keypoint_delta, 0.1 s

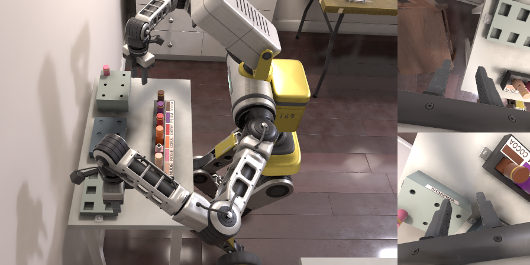R -133 1027 1106, 0 100 0, 75 0 -66, 40. L -136 947 557, 0 100 0, -3 0 100, 40. Base. Camera 1153, 6 76 64, 100 -8 0

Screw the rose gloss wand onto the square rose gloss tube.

R480498512486499475513499527 L500500500500500500500500500 B500500500
